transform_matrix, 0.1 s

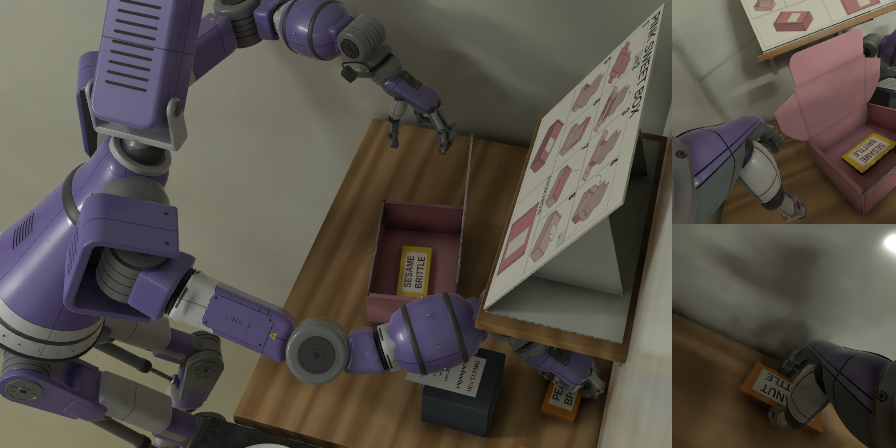R 748 -344 857, 9 15 -98, 86 -51 0, 51, tips 16 20 124, 23 88 127, 6 85 126, -11 42 56. L 589 125 984, 1 -29 -96, -89 44 -14, 79, tips 15 0 124, 23 -93 125, 6 -94 125, -10 -40 66. Base. Camera 298 -1278 2304, 6 68 -73, 99 -13 -4
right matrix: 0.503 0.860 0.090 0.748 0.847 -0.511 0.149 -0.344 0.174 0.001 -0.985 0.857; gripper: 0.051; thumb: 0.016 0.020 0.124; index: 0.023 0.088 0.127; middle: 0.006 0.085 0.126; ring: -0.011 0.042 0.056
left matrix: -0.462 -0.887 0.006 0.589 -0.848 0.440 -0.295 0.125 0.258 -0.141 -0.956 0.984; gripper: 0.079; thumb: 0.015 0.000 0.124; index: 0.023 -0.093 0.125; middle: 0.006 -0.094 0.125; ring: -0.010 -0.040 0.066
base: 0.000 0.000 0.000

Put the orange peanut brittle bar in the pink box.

right matrix: 0.482 0.851 0.208 0.742 0.858 -0.506 0.085 -0.343 0.178 0.137 -0.974 0.878; gripper: 0.036; thumb: 0.016 0.036 0.121; index: 0.023 0.087 0.127; middle: 0.006 0.069 0.123
left gripper: 0.078; ring: -0.010 -0.040 0.065
